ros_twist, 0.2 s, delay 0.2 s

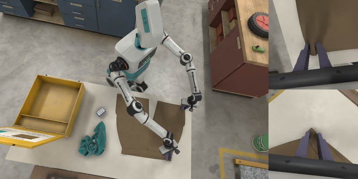R 745 -370 19, 47 -19 -86, -37 -93 0, 23. L 600 41 15, 0 -1 -100, -83 -55 0, 22. Base. Camera 471 -674 1330, -20 37 -90, 74 67 11

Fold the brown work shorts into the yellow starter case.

right_twist: {linear: {x: 0.000, y: 0.002, z: 0.005}, angular: {x: 0.01, y: 0.00, z: -0.01}}
right_gripper: {position: 0.008}
left_twist: {linear: {x: 0.000, y: -0.001, z: 0.000}, angular: {x: -0.02, y: 0.03, z: 0.00}}
left_gripper: {position: 0.007}
cmd_vel: {linear: {x: 0.000, y: 0.000}, angular: {z: 0.00}}
